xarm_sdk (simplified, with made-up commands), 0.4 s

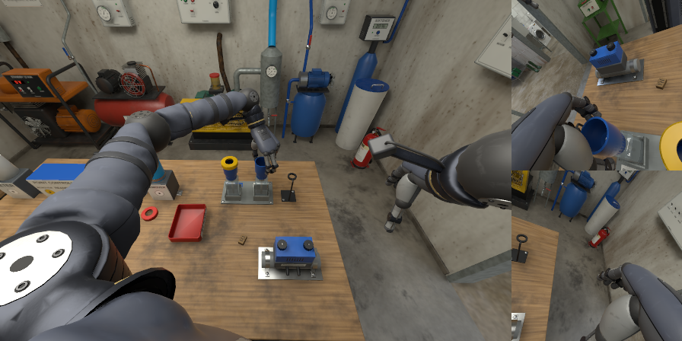R 445 -96 346, 0 0 -100, 100 0 0, 96, tips 15 -12 123, 21 106 124, 4 106 125, -13 107 122, -28 104 102. L 564 250 186, 0 1 -100, 43 90 1, 61, tips 15 -9 124, 24 -84 125, 7 -85 125, -10 -41 60, -22 -40 54. Base. Camera 121 37 668, 61 33 -72, 47 -88 0
right.set_servo_cartesian([445.2, -96.0, 346.4, -179.9, 0.0, 90.0])
right.set_gripper_position(850)
right.move_thumb(14.9, -12.0, 123.1)
right.move_index(21.1, 105.6, 124.2)
right.move_middle(3.9, 106.3, 125.3)
right.move_ring(-12.5, 106.7, 121.6)
right.move_little(-28.1, 104.4, 102.2)
left.set_servo_cartesian([564.4, 249.9, 186.0, 179.7, -0.3, 154.3])
left.set_gripper_position(538)
left.move_thumb(14.9, -8.6, 124.2)
left.move_index(23.8, -84.1, 125.2)
left.move_middle(6.8, -84.6, 125.3)
left.move_ring(-10.2, -41.4, 60.1)
left.move_little(-21.7, -40.1, 53.8)
base.move(0.0, 0.0, 0.0)

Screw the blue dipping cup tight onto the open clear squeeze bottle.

right.set_servo_cartesian([444.8, -95.4, 346.6, -180.0, 0.0, 90.0])
left.set_servo_cartesian([564.4, 250.7, 187.0, 179.7, -0.2, 198.3])
left.set_gripper_position(550)
left.move_thumb(15.0, -7.6, 124.2)
left.move_index(23.7, -84.7, 125.2)
left.move_middle(6.8, -85.3, 125.3)
left.move_ring(-10.2, -39.4, 64.7)
left.move_little(-20.9, -38.3, 58.0)
